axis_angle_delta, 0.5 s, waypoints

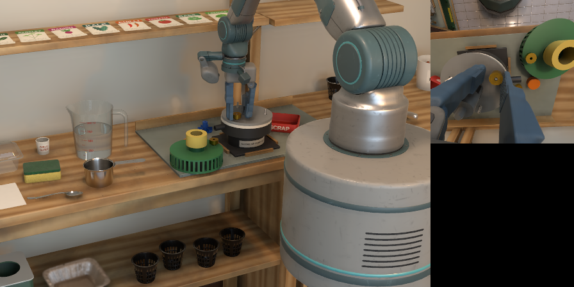R 606 176 118, 0 0 -100, 4 100 0, 33. Base. Camera -1252 515 867, 90 -14 -41, -15 -99 2

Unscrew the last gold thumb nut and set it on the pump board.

position: 0.7 -0.1 0.0; rotation: 0.00 0.00 -1.00 29.6
base: 0.0 0.0 0.0
